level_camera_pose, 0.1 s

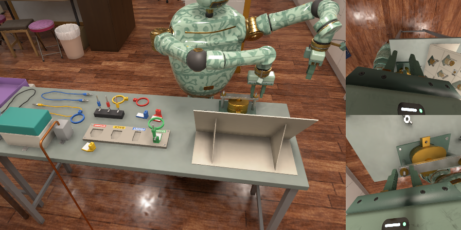R 367 737 935, 0 100 1, -99 0 15, 32. L 562 611 908, 0 100 0, -41 1 -91, 33. Base. Camera 855, -3 67 74, 100 4 0
R592684484500600501401500515032 L641653477500600500459501409033 B500500500

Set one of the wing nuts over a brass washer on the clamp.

R590682481500600501401500511032 L641653477500600501460501409033
